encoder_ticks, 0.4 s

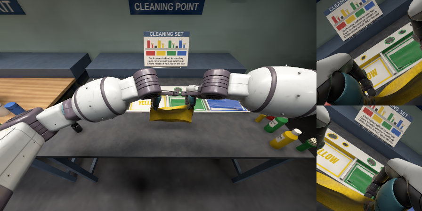R joints 108 58 -92 130 47 -77 78, 627 -169 190, 0 0 -100, 100 0 0, 0, tips 23 53 150, 30 71 154, 6 69 152. L joints 85 34 -67 125 36 -101 74, 626 14 189, -1 0 -100, -100 0 1, 0, tips 23 -51 151, 31 -69 154, 6 -68 153. Torso joints 472. Base. Head 0 46. Camera 201 0 634, 70 0 -72, 0 -100 0
3277,2708,996,3530,2578,1173,2937,0,23,53,150,30,71,154,6,69,152,3010,2435,1290,3474,2460,900,2888,0,23,-51,151,31,-69,154,6,-68,153,472,0,0,2048,2047,2569

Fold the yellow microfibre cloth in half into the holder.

3277,2708,996,3530,2578,1173,2937,1,24,64,146,30,60,149,6,67,151,3010,2435,1290,3474,2460,900,2888,0,24,-65,146,30,-57,149,7,-64,151,472,0,64,2047,2049,2569
